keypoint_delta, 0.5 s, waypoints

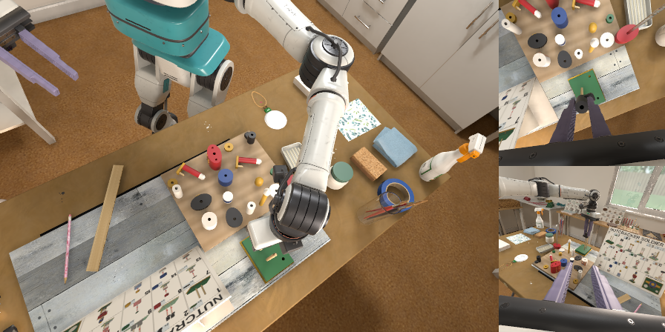R -337 464 393, 80 40 -45, -49 0 -87, 40. L 117 618 107, 0 100 0, 95 0 32, 24. Base. Camera 801, 10 90 43, 99 -11 0

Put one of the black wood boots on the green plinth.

R500500500 L500557500478500492523500507 B500500500
